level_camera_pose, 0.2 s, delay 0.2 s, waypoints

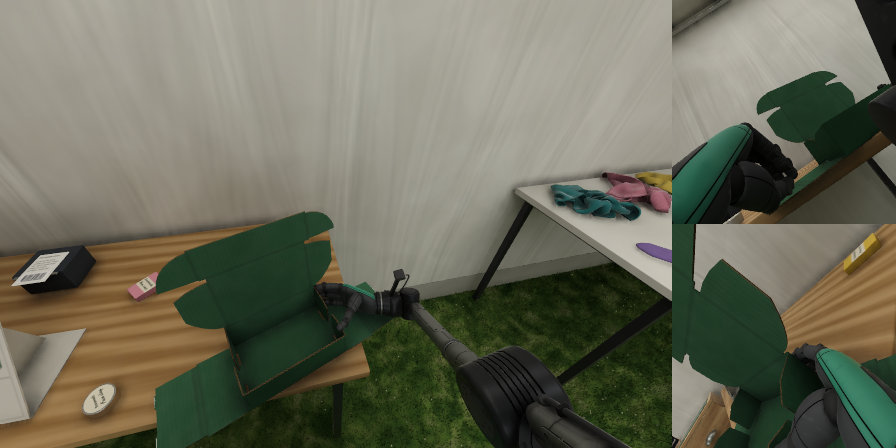R -33 557 357, -83 -1 -56, -56 12 82, 96, tips 26 -25 115, 21 119 116, 4 120 117, -12 120 113, -27 111 97. L -244 585 50, 1 48 88, -1 88 -48, 0, tips 14 -43 123, 22 -51 125, 4 -50 125, -12 -51 122, -27 -53 109. Base. Head -2 36. Camera 1398, 0 62 78, 100 0 0
R492639339417499444444512582096t500500500i500500500m500500500r500500500l500500500 L439646263501548588499588452000t500500500i500500500m500500500r500500500l500500500 B500500500 E500500

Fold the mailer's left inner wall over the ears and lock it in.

R491640337418496443443511581096t489499499i500499501m500499500l499500500 L438646261501549587499587451001t501499500i499503499m499500500r500499500 B502500497
